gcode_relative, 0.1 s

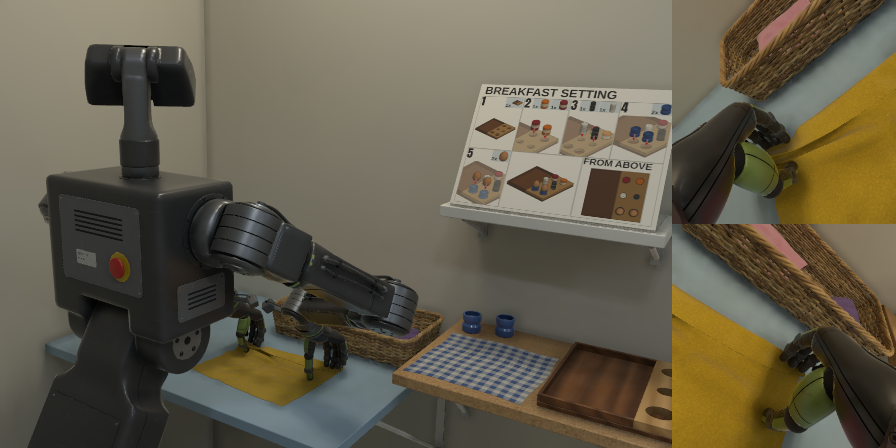R 486 -54 15, 3 1 -100, 100 2 3, 62, tips 15 6 124, 21 83 125, 4 83 125, -12 82 121, -28 85 109. L 486 166 14, 2 0 -100, -100 -1 -2, 29, tips 17 -33 121, 21 -73 125, 5 -80 124, -12 -81 122, -28 -83 109. Base. Camera -708 -872 707, 81 53 -23, 55 -83 2

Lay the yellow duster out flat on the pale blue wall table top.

T1 G91 G1 X1.1 Y0.1 Z-0.3 A0.0 B0.0 C0.0 S51.9
T1 M100 (thumb) 0.9 7.7 -0.5
T1 M100 (index) 0.1 -3.3 -0.3
T1 M100 (middle) 0.0 -2.9 0.0
T2 G91 G1 X1.3 Y-0.4 Z-0.1 A0.0 B0.0 C0.0 S10.9
T2 M100 (thumb) -1.0 4.2 2.7
T2 M100 (middle) 0.0 2.3 0.4
T2 M100 (ring) 0.0 5.1 0.0
T2 M100 (little) 0.0 5.0 0.0
